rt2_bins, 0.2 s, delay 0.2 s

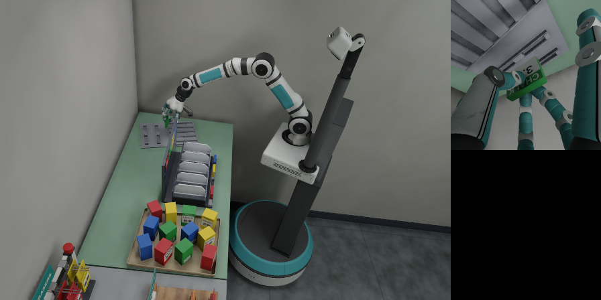R 742 192 132, 34 26 -90, 72 54 43, 11, tips 0 -15 146, 93 -30 144, 7 10 146, -8 10 146, -89 -29 145. Base. Camera -79 1442 1228, 26 -71 -65, -89 -44 13

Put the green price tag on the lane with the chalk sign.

0 90 133 137 128 130 124 255 128 128 128 127 128 128 128 128 128 128 128 128 128 128 128 128 128 128
